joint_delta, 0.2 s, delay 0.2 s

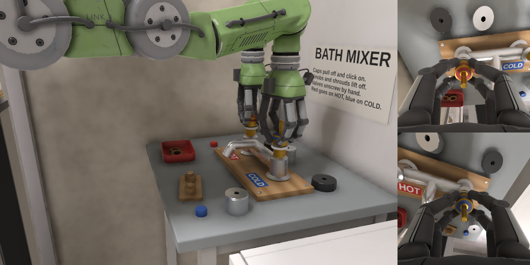R joints -20 -4 82 22 137 124 -133, 521 -40 114, -1 0 -100, 34 -94 0, 12, tips 18 -13 147, 18 15 147, -18 14 148, -18 -13 147. L joints -10 -11 84 29 46 -128 138, 519 119 115, 0 0 -100, -13 -99 0, 13, tips 19 14 147, 18 -15 147, -18 -13 147, -18 13 147. Torso joints 735. Base. Camera 178 -641 341, 24 92 -30, 97 -25 -2

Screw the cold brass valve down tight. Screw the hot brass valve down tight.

R501496499507501502518488t500513493i500476489m500480489r500521490 L499500499503502497482487t500487495i500515493m500516493r500486493
